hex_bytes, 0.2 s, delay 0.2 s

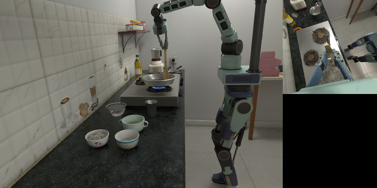R 170 104 1538, 22 87 44, 95 -8 -30, 20. Base. Camera 501, -2 29 96, 100 6 0

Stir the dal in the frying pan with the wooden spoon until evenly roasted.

6CD8687F77AE6FC84AFFF800800800
